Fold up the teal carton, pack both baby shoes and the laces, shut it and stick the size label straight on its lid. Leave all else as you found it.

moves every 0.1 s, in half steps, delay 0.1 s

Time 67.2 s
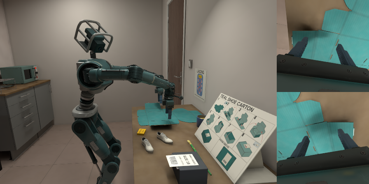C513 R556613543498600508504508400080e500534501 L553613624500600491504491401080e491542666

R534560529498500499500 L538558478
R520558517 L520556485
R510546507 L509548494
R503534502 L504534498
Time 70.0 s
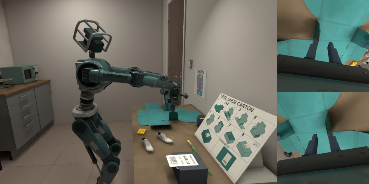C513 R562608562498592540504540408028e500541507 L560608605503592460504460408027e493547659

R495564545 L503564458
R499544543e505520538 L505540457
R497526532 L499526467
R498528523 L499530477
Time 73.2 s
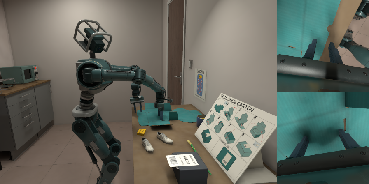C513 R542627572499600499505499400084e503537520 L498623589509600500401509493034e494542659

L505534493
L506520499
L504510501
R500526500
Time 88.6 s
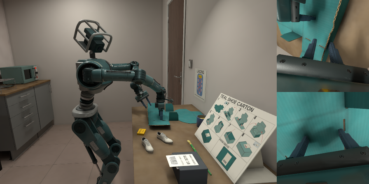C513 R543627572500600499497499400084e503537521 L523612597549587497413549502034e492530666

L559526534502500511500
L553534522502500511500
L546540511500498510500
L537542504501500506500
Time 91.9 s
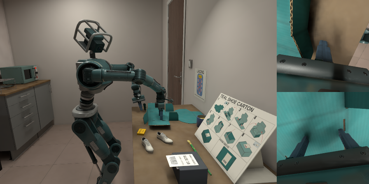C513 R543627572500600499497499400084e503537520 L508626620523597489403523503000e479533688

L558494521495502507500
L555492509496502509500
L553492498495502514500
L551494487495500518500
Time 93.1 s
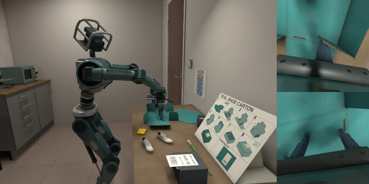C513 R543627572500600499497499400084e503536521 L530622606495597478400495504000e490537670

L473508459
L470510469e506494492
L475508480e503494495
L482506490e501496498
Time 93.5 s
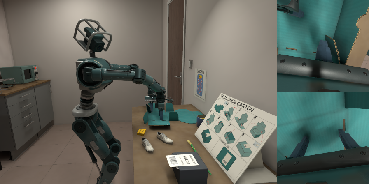C513 R543627572500600499497499400084e503537520 L524624598495597478400496504000e491536667

L495500497
L515498510
L536488525502500501500
L543476540504500498500
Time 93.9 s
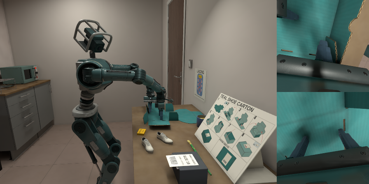C513 R543627572500600499497499400084e503537521 L525623599495597478400496504000e491535668

R496524495499498502460 L538464551509500494500
R499484484502500501460 L524458556510500492500
R503436471504500501460 L513454551512500494540e486458527
R501398460508500496460 L510442517516500499500e500450493
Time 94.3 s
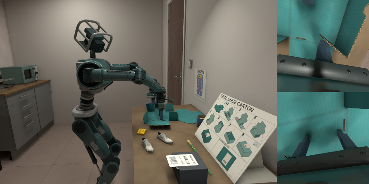C513 R543625570499600500497500400067e502533516 L531615609499599483400500504000e489529673

R487400452510500492460 L513438478518500503540
R466428440510500490460 L514470442518500503540
R448450432510500490460e459444395 L510510426514500500540
R423474432508498489465 L503554433510500500540
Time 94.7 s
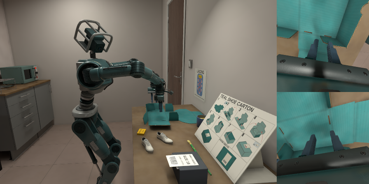C513 R539607559506600507497507400031e496520496 L534606603498600495400499504035e493524660

R408488440509498487500 L501580450506500499540
R394498460508498486500e445494411 L501588471503500500532e511552454
R391500478506500487500e453510428 L501580488e506546470
R397508494504500488500 L501564498e501540484
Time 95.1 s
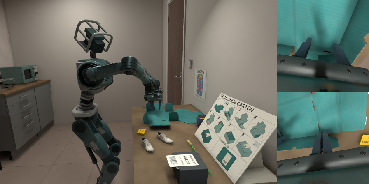C513 R519604549516598513499514401000e485517477 L534622594498600500400498504071e496534650

R409522505504500488500 L500550500e500530490
R436546511503500492500 L500528500
R468572511502500497500e513568502
R502598511e520586514
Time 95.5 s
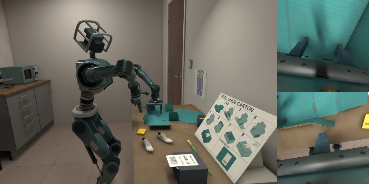C513 R502610550523596516500516401000e485525475 L534627594500600499400500504079e496537649

R519606508e520576524 Le501514496
R518572505e515542520
R508528503
R504504501501500498500
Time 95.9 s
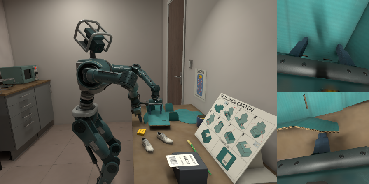C513 R504627551523596516501516401000e488536478 L534628594500600499400500504079e496537649

hold
hold
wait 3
R506502499
hold
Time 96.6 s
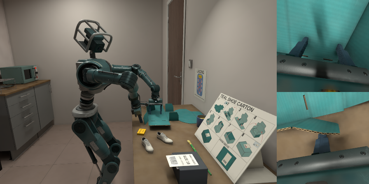C513 R504627551524596516501517401000e488536478 L534628594500600499400500504079e496537649

hold
hold
R523498477502498501500e478506472
R544496455503496502500e463502455
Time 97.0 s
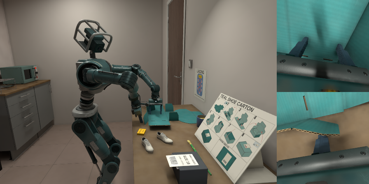C513 R506627550524596517501517401000e486536476 L534628594500600499400500504079e496537649

R554494455505496503500e471490465
R554494475508498506500e487482484
R556492490509498509500
R554494499511498512500
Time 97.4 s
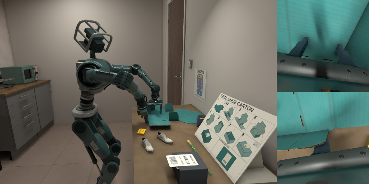C513 R516625543520595522502522403000e483534472 L534628594500600499400500504079e496537648

R554494511512498518500
R553492522512500521500
R548492539515500520500
R540494550516500519500
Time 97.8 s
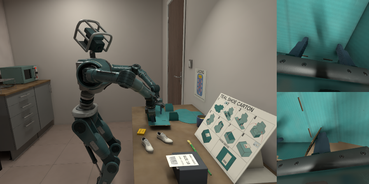C513 R527623548507595531499531405000e487534477 L534628594500600499400500504079e496537648

R528498558515500518500
R515500559514500515500
R503504556511500508500e517516529
R492504550508500503500e514506525
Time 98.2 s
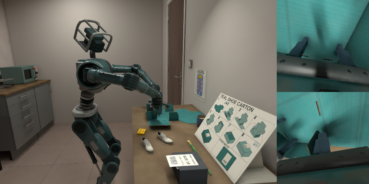C513 R530623559497591540496540409000e491539484 L534628594500600499400500504079e496537648

R481506548e512496521
R473508542
R471508531
R475506522
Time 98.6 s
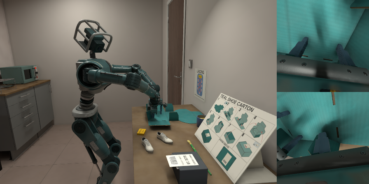C513 R525624568497591542496542409000e494539488 L534628594500600499400500504079e496537649

R485506511
R495504504
R515496489499500502500
R533488474496500499500
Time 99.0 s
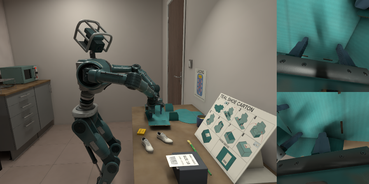C513 R523624569497591541496541409000e494539488 L534628594500600499400500504079e496537649

R540476460490500498500
R533466450482500495500
R522456444479500492500
R517454444477500494530e492448487
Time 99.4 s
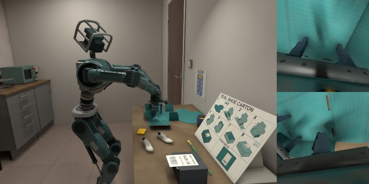C513 R530616559501595531497531405000e493532485 L534628594500600499400500504079e496537649

R545454461473500493500e507450517
R581454479470500491500e523458550
R606464496471500492500e535478578
R614476504475502494500e534498587
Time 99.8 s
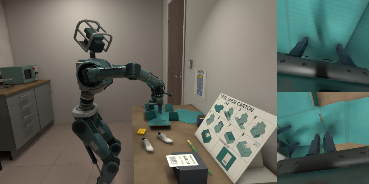C513 R544607553506599512499512401026e496524493 L534628594500600499400500504079e496537649

R606494509481502496500e534514595
R591514510485502497500
R565534509488500499500
R541546507494500501500
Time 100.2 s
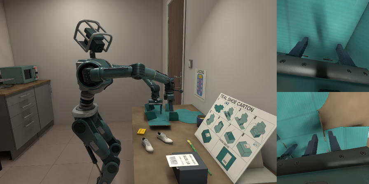C513 R562608555508600500498500400030e502529512 L534628594500600499400500504079e496537649

R524556504498500503500
R515556503
R508538503
R504516501500500500500
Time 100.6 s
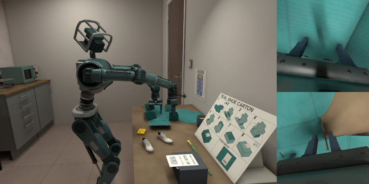C513 R565617556506600499498499400030e502538518 L534628594500600499400500504079e496537649

R503504500
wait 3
R503504500
hold
hold
R503502500502500501486
R503502500502500501470
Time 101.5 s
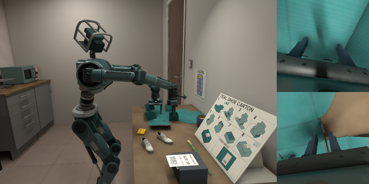C513 R565618555506600499498499400030e502538518 L534628594500600499400500504079e496537649

hold
R502504501500500500500
hold
hold
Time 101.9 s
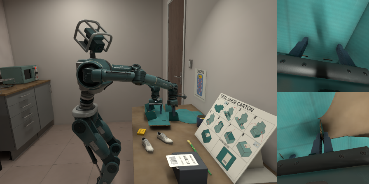C513 R565618555506600500498500400003e502538518 L534628594500600499400500504079e496537649

hold
R500502500
R497498500500500497500
R490494500501500496500
R480490501500500493500
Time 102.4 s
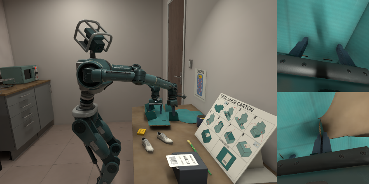C513 R565617555509600499498500400002e502536515 L534628594500600499400500504079e496537649

R470488501501500488500
R459488503500500483500e492450455
R449490506500498486500
R443500509501496498500
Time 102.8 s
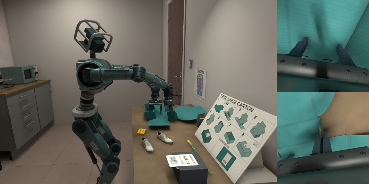C513 R559615554522598498496499400003e501527507 L534627593500600499400500505079e496536649

R440508512502496511500
R439522511503496519500
R439534511502496521500
R442546510502496518500e500516497
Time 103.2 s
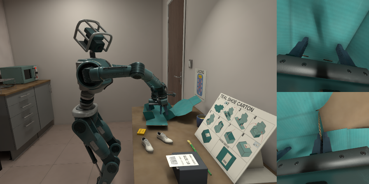C513 R550615555520598499495500400004e500526503 L534627594500600499400500505078e496537648

R450554509e502518504
R460560509
R468564507e501540498 L500514503
R477562506502494511500e503550500 L498472506
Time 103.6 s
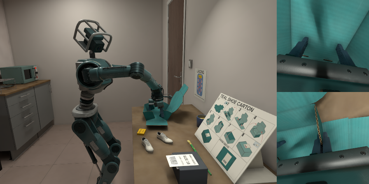C513 R542621555517598498496499400003e500528503 L534627594500600499400500505078e496537648

R489550505e499544494 L496422512499496502522
R493534500 L500392524
R494526498 L497398539500498500527
L498424565e480446559
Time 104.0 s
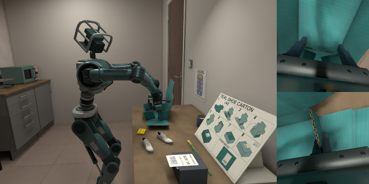C513 R540626556516599499498500400003e500532502 L533612597500600499400500503095e494526657

L501452579500500503500
R498520499 L501478557
L499494522
hold
